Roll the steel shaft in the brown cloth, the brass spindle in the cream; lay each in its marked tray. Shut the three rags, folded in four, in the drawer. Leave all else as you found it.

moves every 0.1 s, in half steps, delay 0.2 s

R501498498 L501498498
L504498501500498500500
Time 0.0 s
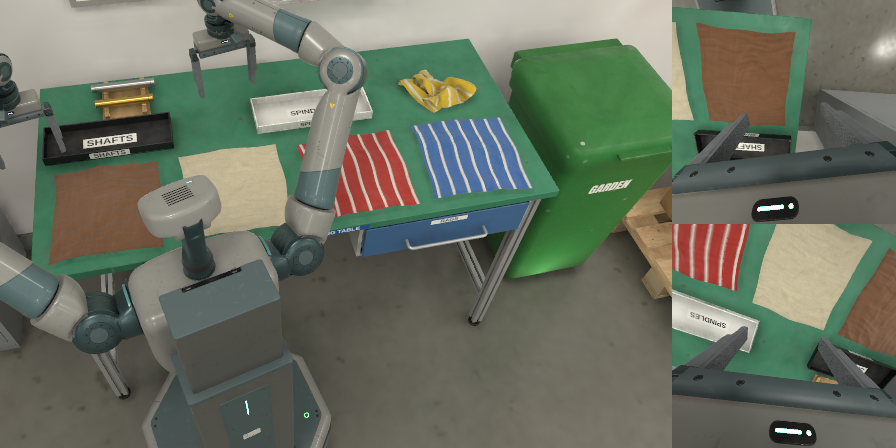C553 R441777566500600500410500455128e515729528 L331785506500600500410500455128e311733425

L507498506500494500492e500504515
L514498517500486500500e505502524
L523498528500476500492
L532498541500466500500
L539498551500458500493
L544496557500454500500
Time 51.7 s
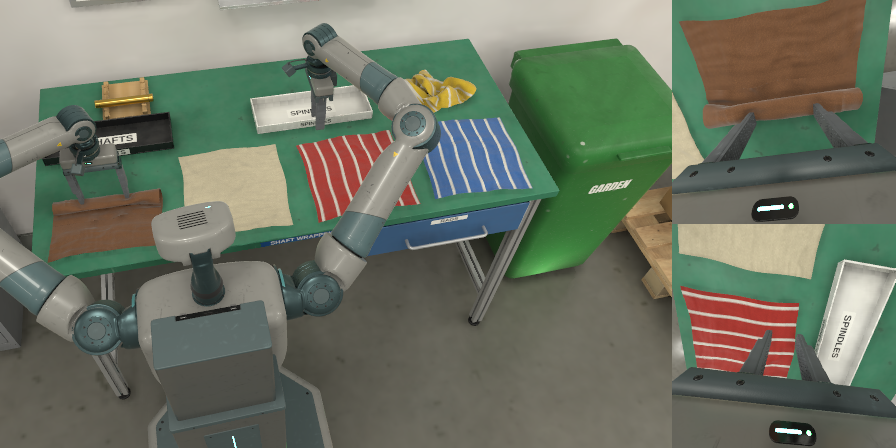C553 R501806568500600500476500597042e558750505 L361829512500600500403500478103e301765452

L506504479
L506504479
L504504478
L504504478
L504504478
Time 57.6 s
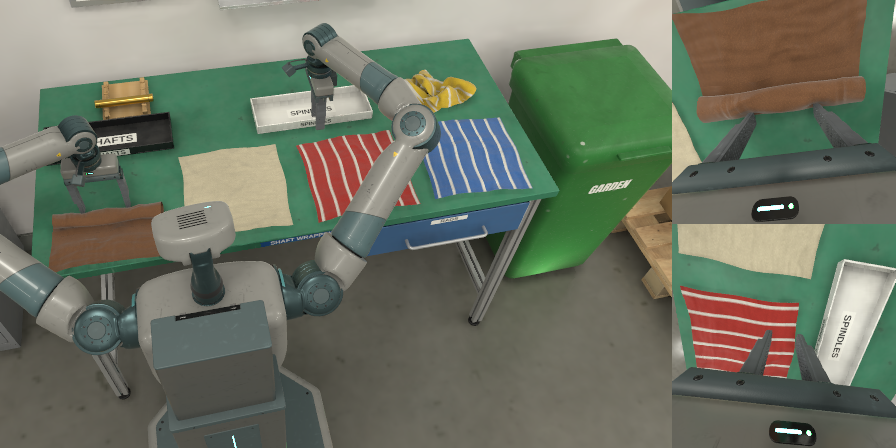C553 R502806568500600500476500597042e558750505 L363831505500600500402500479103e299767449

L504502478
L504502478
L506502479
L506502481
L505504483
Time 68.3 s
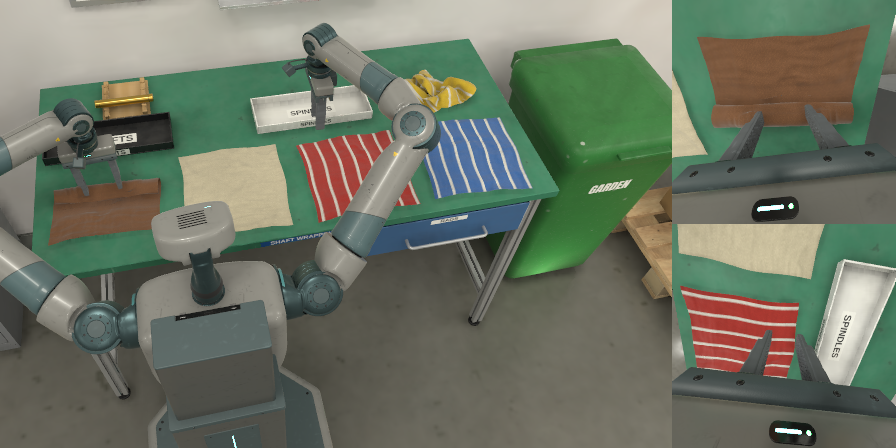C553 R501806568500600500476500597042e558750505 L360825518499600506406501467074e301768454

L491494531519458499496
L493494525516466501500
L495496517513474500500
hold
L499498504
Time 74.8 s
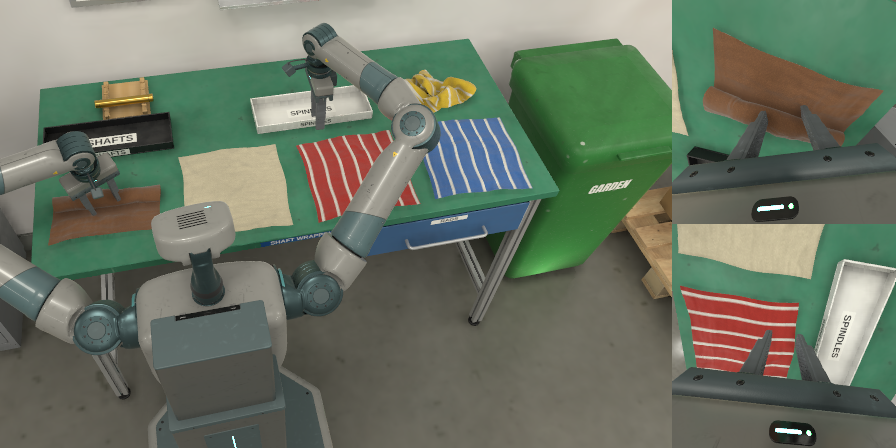C553 R501806568500600500476500597042e558750505 L362828508495598520423510437060e296769445

L489478545
L491482537
L493488523
Le507492506
hold
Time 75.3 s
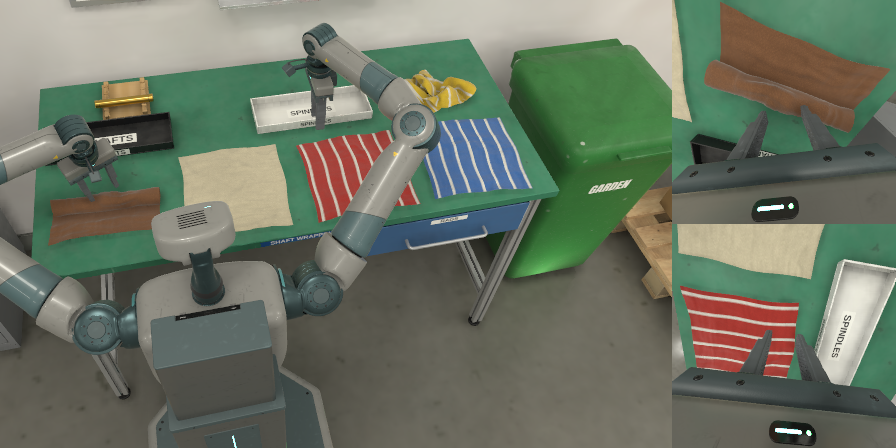C553 R501806568500600500476500597042e558750505 L360824515495598520423509437060e298768448

hold
hold
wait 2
L501502496
L502506492498500499500
L503512488
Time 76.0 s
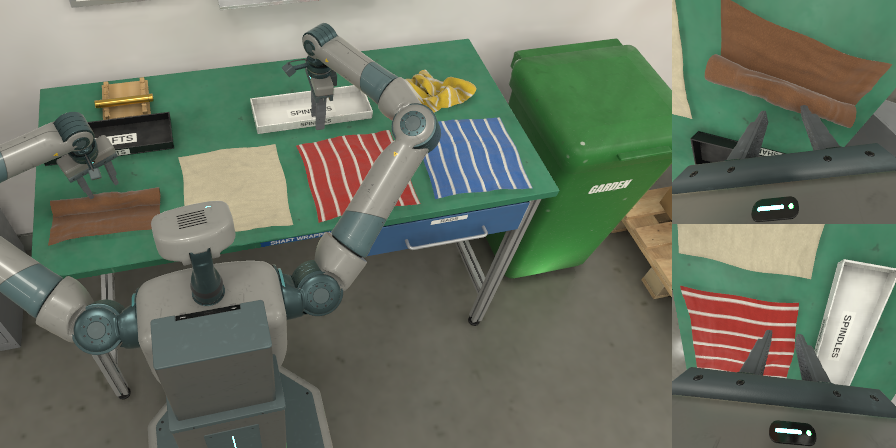C553 R501806568500600500476500597042e558750505 L360824516495598520423509437060e298767448

L504516487496500499500
L504514487496500499500
L503512488496500499500
hold
L502502494498500499500
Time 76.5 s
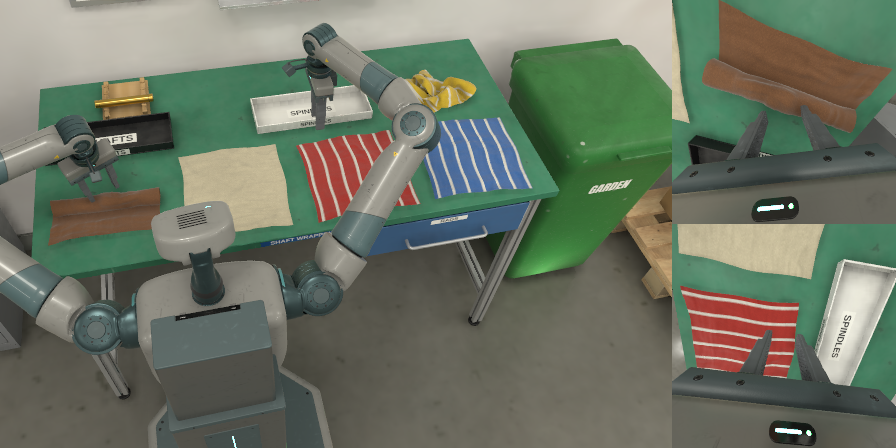C553 R501806568500600500476500597042e558750505 L360826515495598519423508437060e298768449

hold
hold
hold
L498502499
L498504499
L500508500
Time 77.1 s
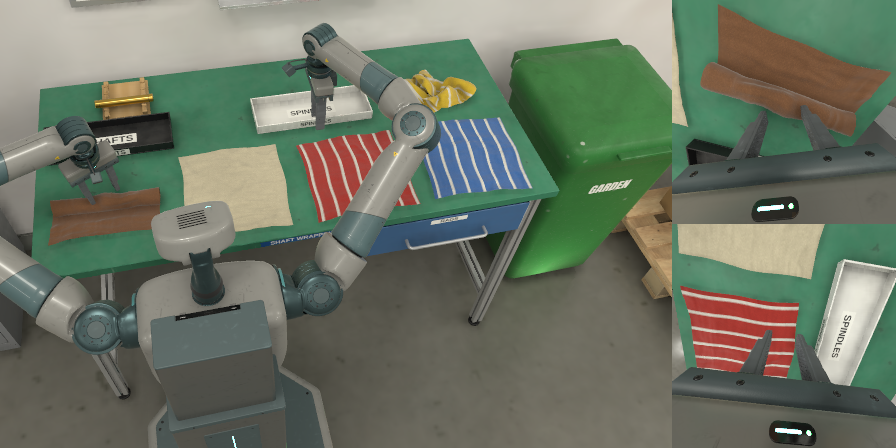C553 R501806568500600500476500597042e558750505 L361827514496598517423508436060e298768449

L500510500
L500510500
L500512500
L501510498
L502510494
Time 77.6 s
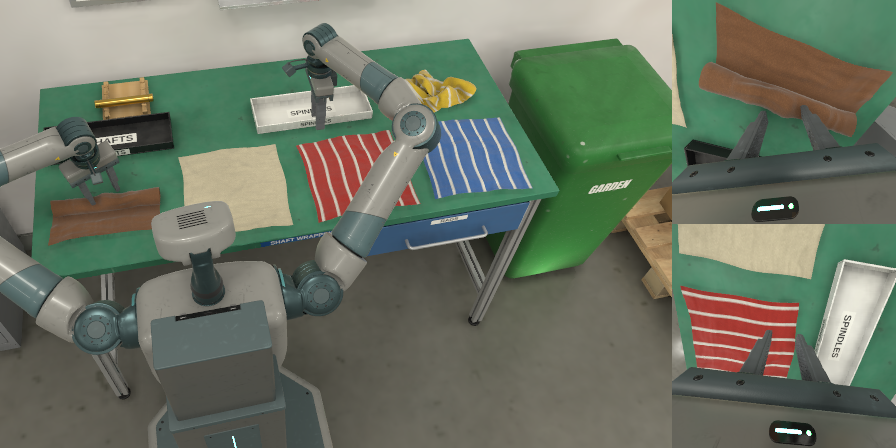C553 R502806568500600500476500597042e558750505 L361828514495598517423508436060e298769449

L503510490
L504510487
L503510484
L503510482
L503510482
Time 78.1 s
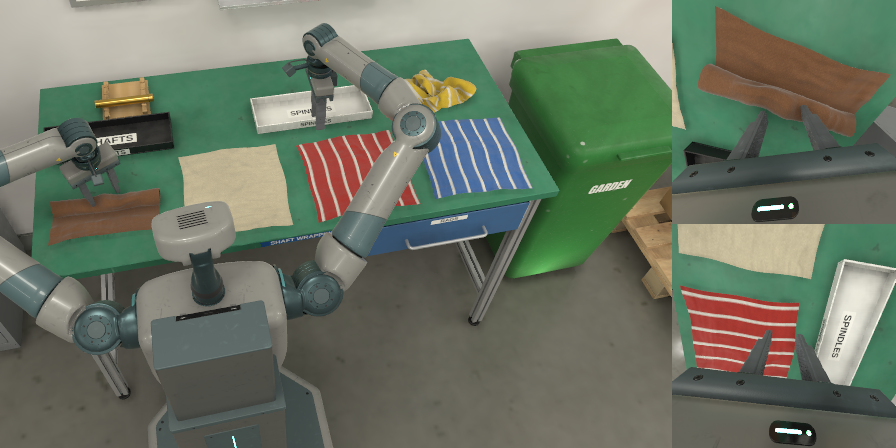C553 R502806568500600500476500597042e558750505 L361828513495598517423507437060e298769449

L504510480
L504510480
L504510480
L506510481
L506510479
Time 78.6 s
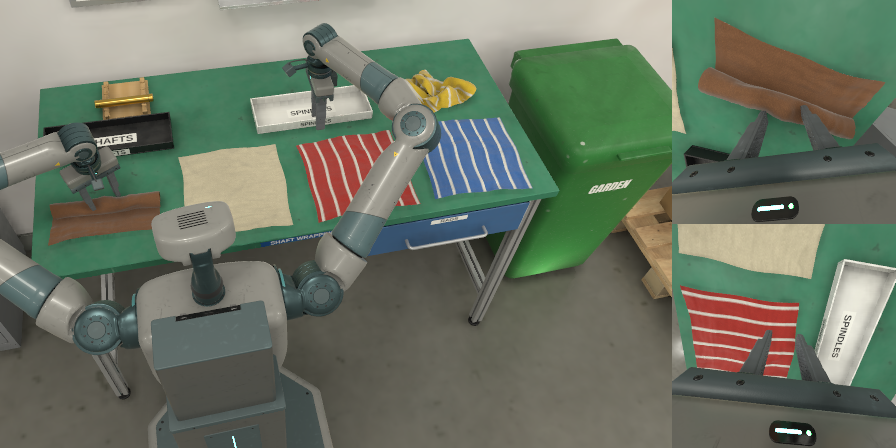C553 R502806568500600500476500597042e558750505 L362829509495598517423507436060e297769448

L506510479
L504510478
L505510476
L504510478
L504510478
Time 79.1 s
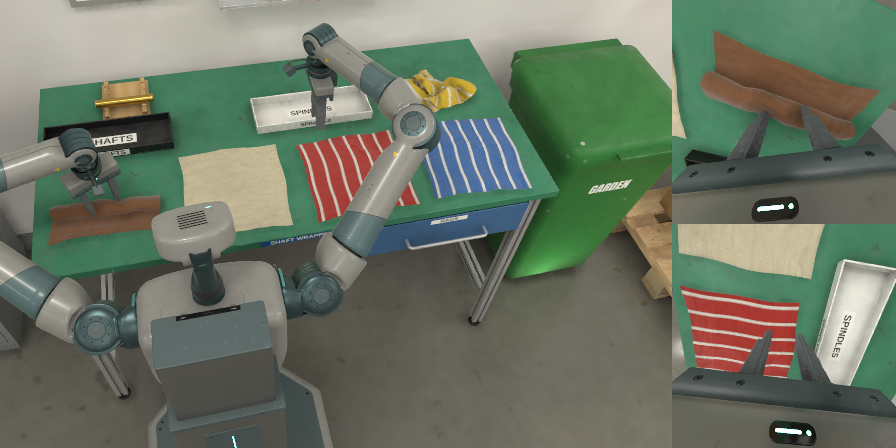C553 R502806568500600500476500597042e558750505 L363829506494598517423507437060e297769446

L504512478
L505512476
L507512477
L506512479
L504512480
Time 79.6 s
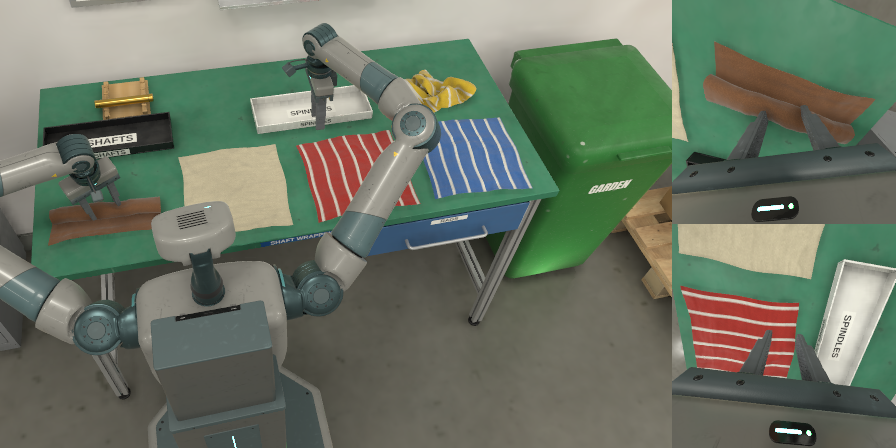C553 R502806568500600500476500597042e558750505 L364829502496598518423509436060e295770444

L504512480
L504512480
L504510480
L503510482
L502510486
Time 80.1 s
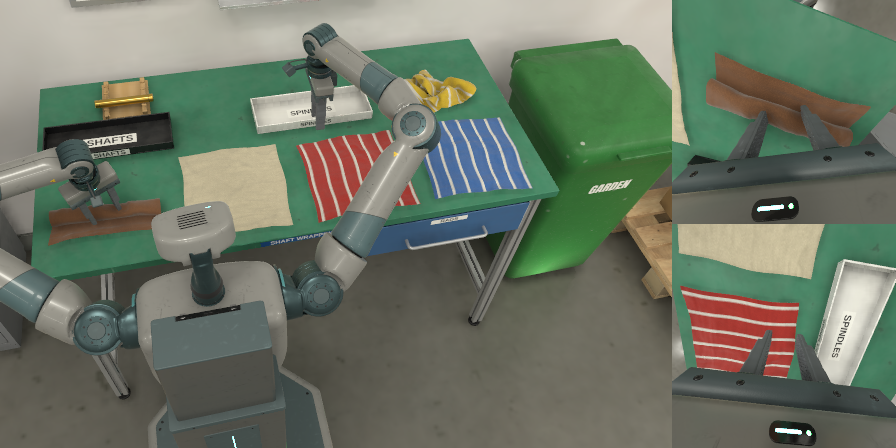C553 R502806568500600500476500597042e558750505 L365829499497598519423510437060e294770442

hold
L500510494
hold
hold
hold
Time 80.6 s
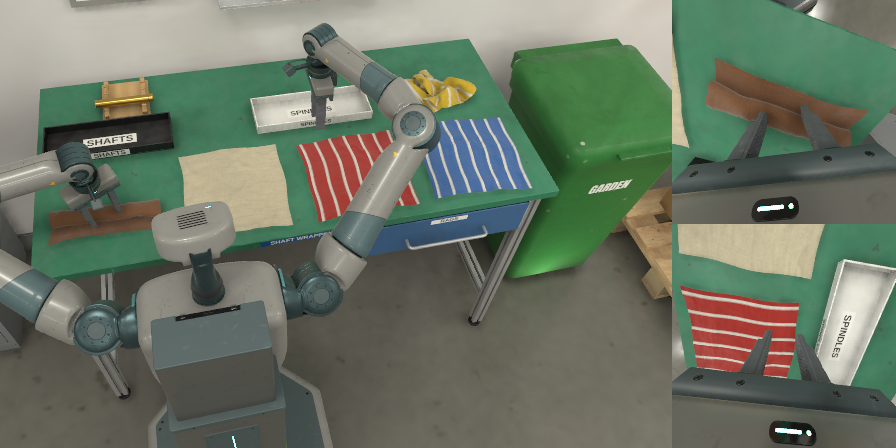C553 R502806568500600500476500597042e558750505 L365830497497598519423509436060e294770442

L499506496
L499502496
L499496496
L501488498
L498480506
L495476515
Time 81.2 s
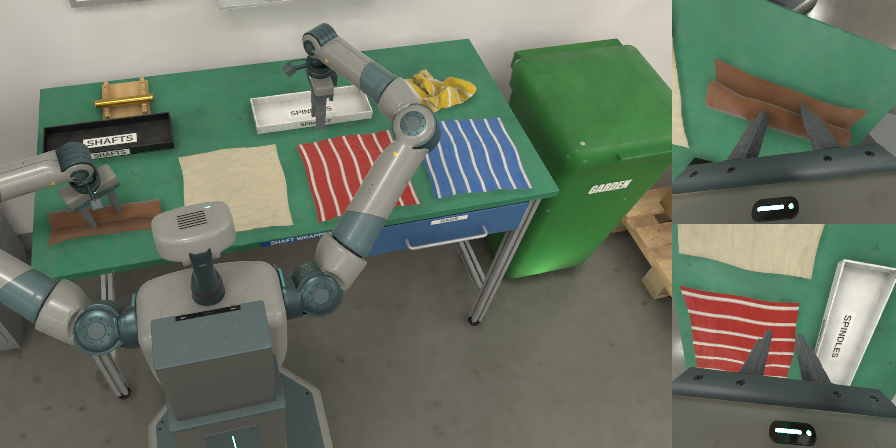C553 R501806568500600500476500597042e558750505 L365829497497598518423509436060e294770442

L492474529
L490476541
L490480541
L492484535
L494490521
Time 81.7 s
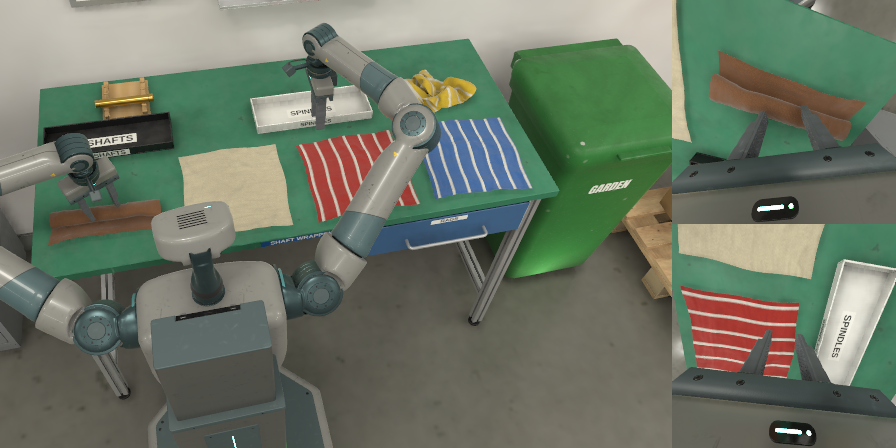C553 R502806568500600500476500597042e558750505 L364826500496598517423508437060e296768443

hold
hold
hold
hold
L501502496498500499500
L501506496496500499500
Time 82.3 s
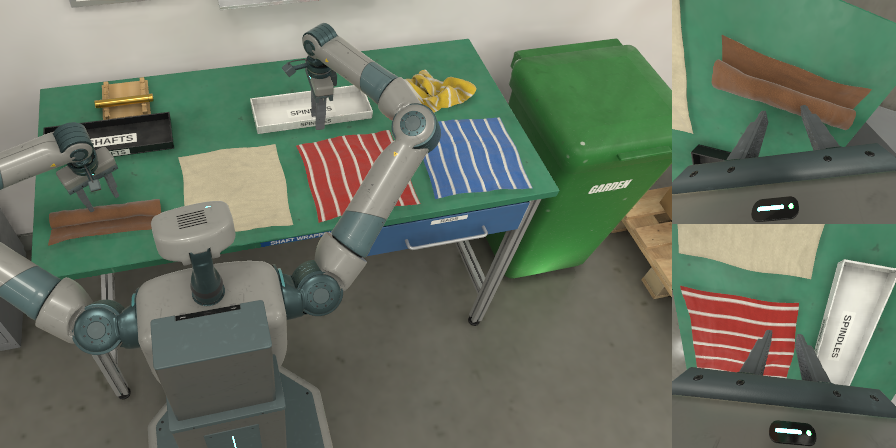C553 R501806568500600500476500597042e558750505 L363824505496598517423508436060e296768445

L502512492492500498500e503500505
L502518492490500497500
L503516490490500497500
L502514492492500500500
hold
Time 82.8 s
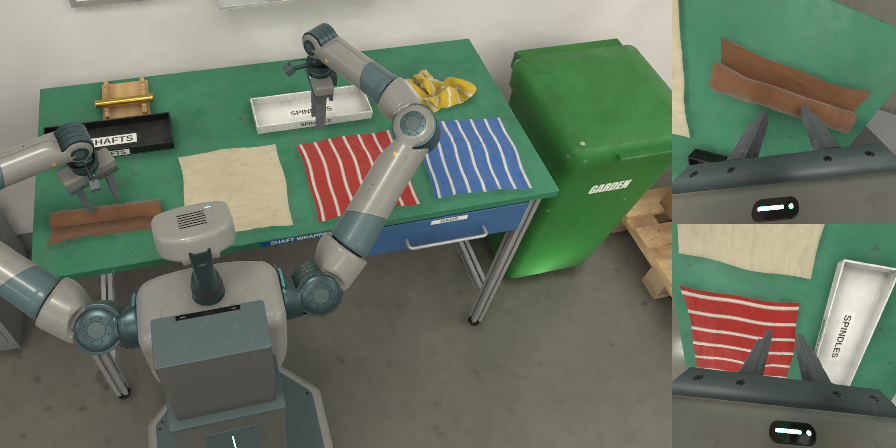C553 R502806568500600500476500597042e558750505 L363826504497599513423506436060e297768446

hold
hold
L499500498
hold
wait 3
L501502498
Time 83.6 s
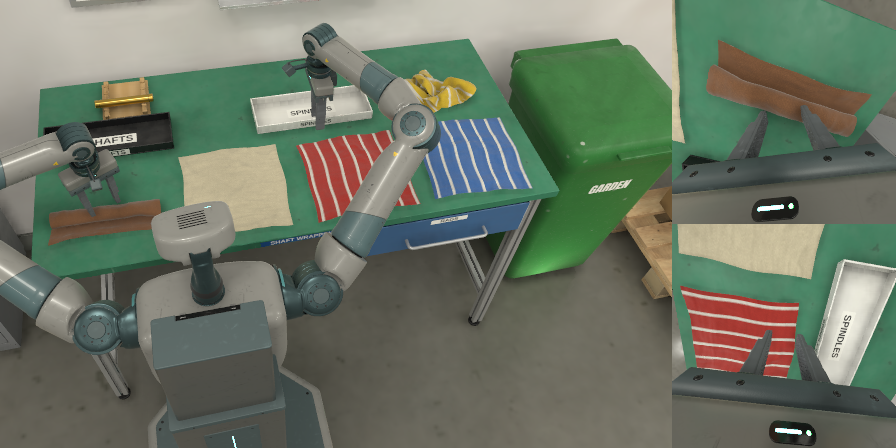C553 R501806568500600500476500597042e558750505 L363827504497599510423504436060e297769447

L501506498
L500508500
L500510500
L500510500
L501512498
L502510494
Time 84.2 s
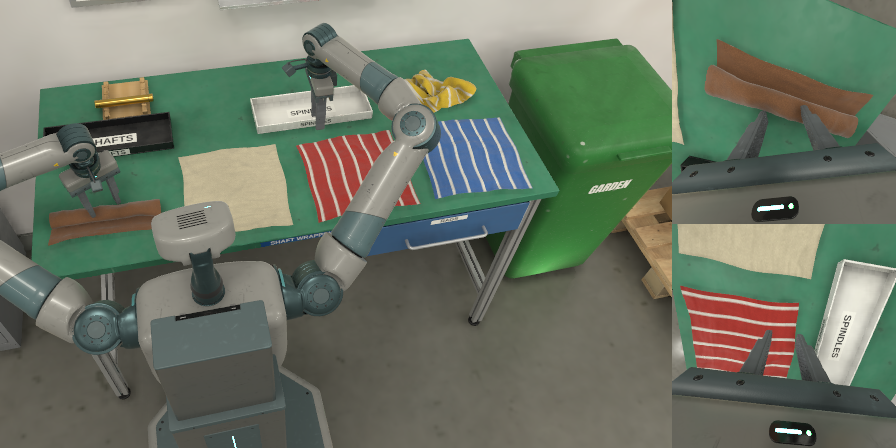C553 R502806568500600500476500597042e558750505 L363828504497599510423504436060e297769447

L503510490
L503508488
L503508484
L503508482501500496500
L506508481
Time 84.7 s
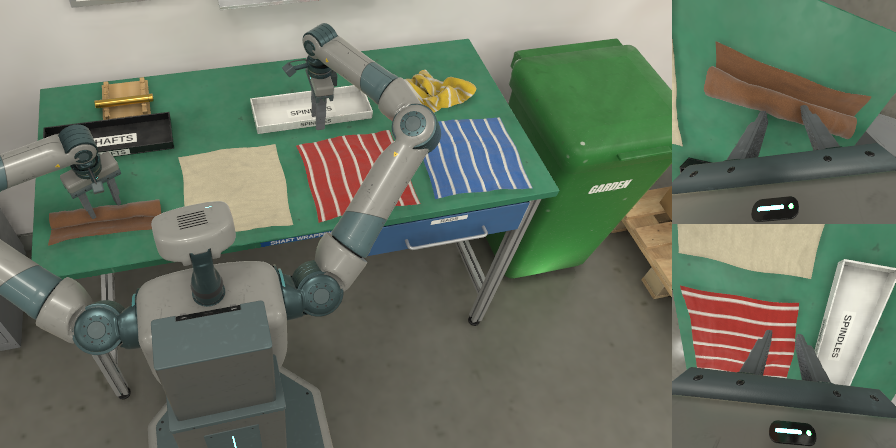C553 R502806568500600500476500597042e558750505 L363829503496599510423503436060e297769447

L506508481
L506510481
L506510481
L506508479
L506508479
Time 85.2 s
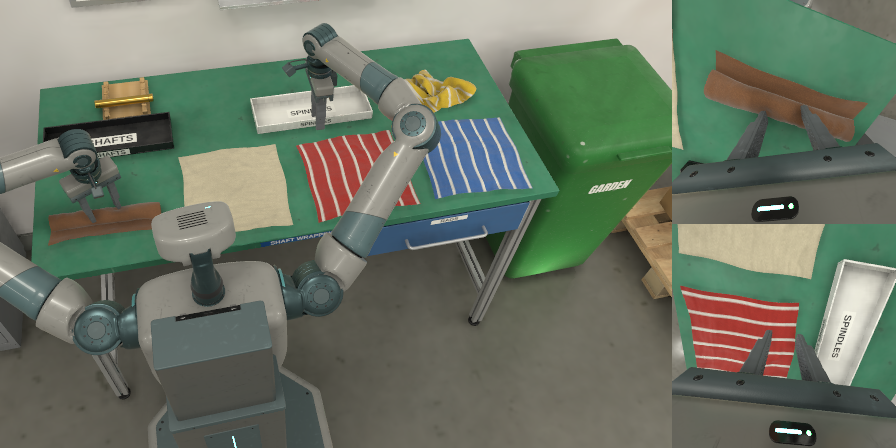C553 R502806568500600500476500597042e558750505 L364829499496599511423504436060e296769446

L505508476
L505510476
L505510474
L507510475
L507510477
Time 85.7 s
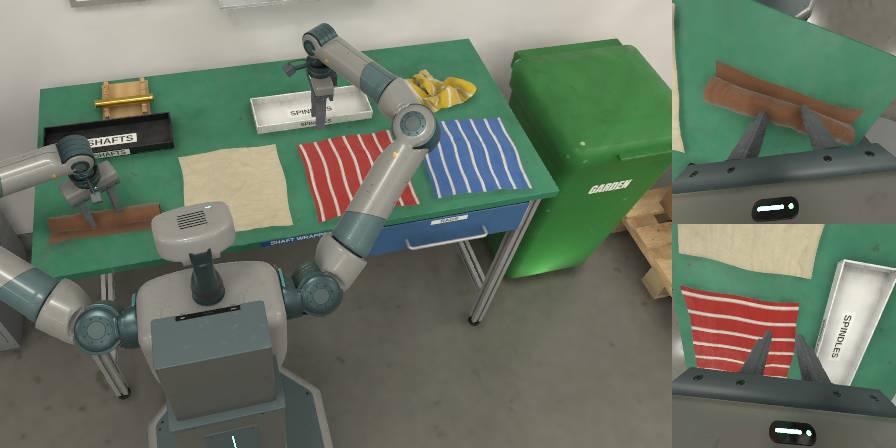C553 R502806568500600500476500597042e558750505 L365829495498599511423506436060e295770443

L507510477
L505510476
L505510476
L505508476
L505508476
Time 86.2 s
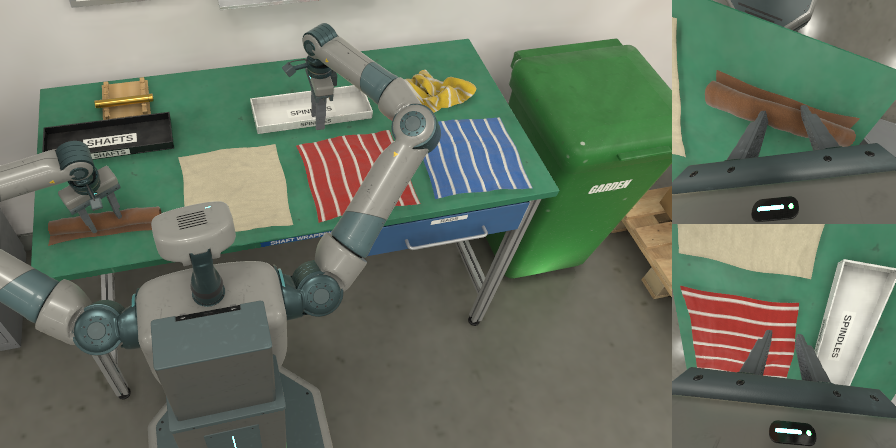C553 R502806568500600500476500597042e558750505 L366829492498599512423506436060e294770442

L505510476
L504510478
L504510478
L504508478
L504508480
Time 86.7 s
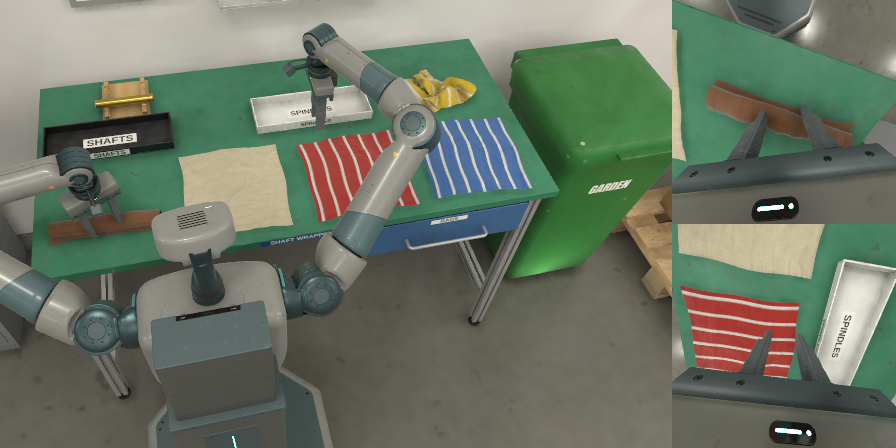C553 R502806568500600500476500597042e558750505 L367830488498599512423506436060e294770440

L504510480
L503510482
hold
hold
hold
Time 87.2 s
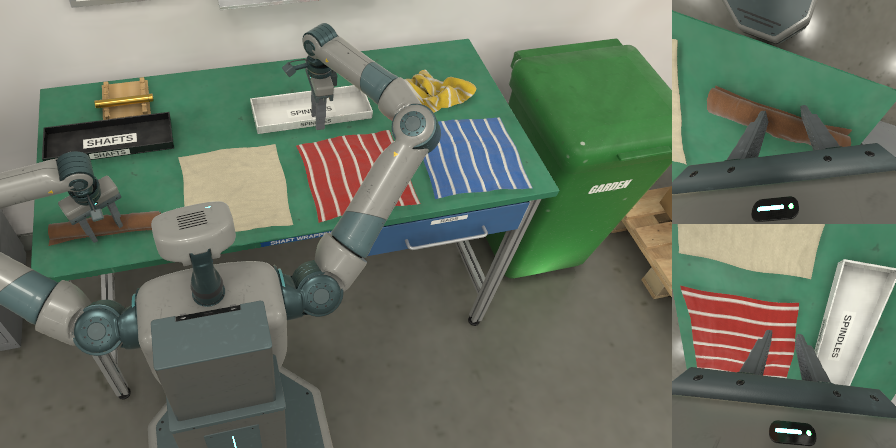C553 R502806568500600500476500597042e558750505 L368830485498599512423506436060e294770440

L499508496
hold
hold
L499504496
L499500498
L499492498
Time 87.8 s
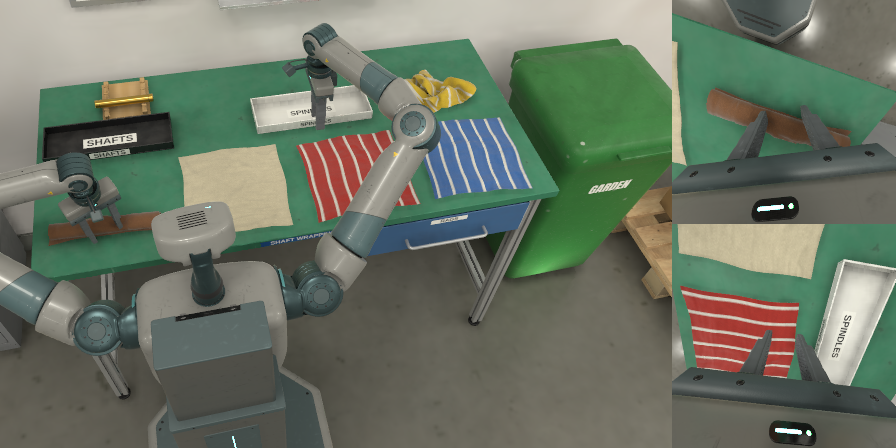C553 R502806568500600500476500597042e558750505 L368830485498599512423506436060e293770439

L501486498
L501478498498496501500
L500474500498490499503
L499476502498480499500
L498480506497470497500
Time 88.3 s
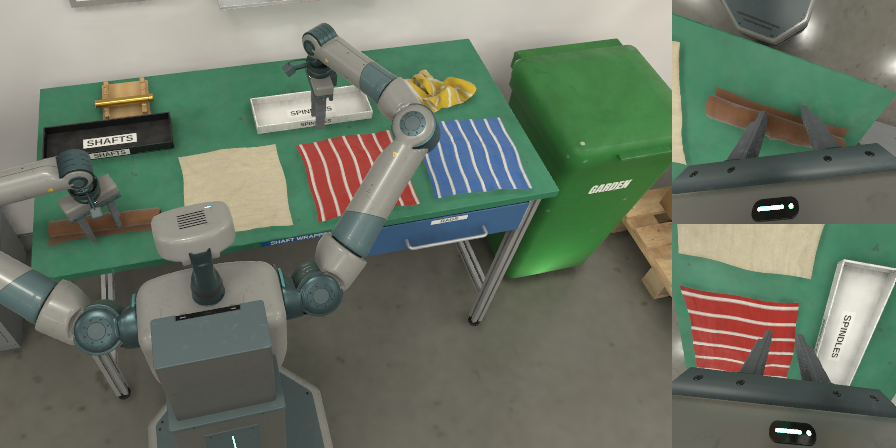C553 R501806568500600500476500597042e558750505 L368828485498599511424505435061e294769440

L498484508497462497500
L497486510497456495505e508488502
L497486510497454495500e508484500
L497486512497452495500e508484500
L497490512495452494500e508486502
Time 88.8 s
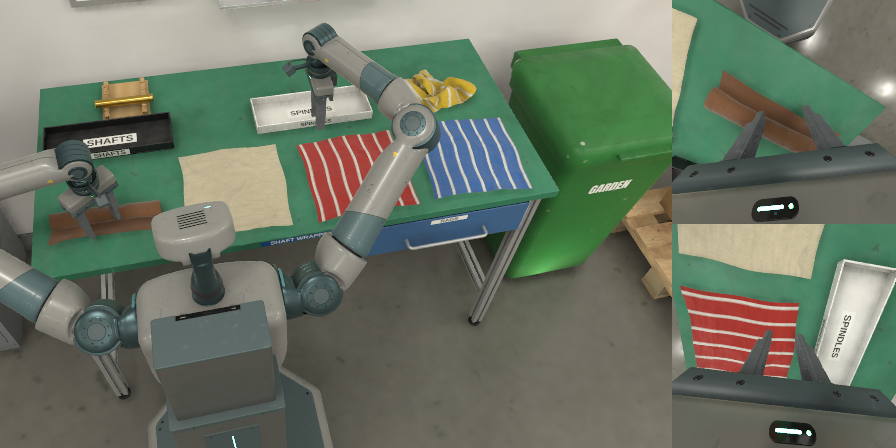C553 R501806568500600500476500597042e558750505 L367824486498600508442505418068e295766440

L497492512497452495504
L497494510497452497500
L497496510497452497500
L498498508497452497500
L498502508497452497504
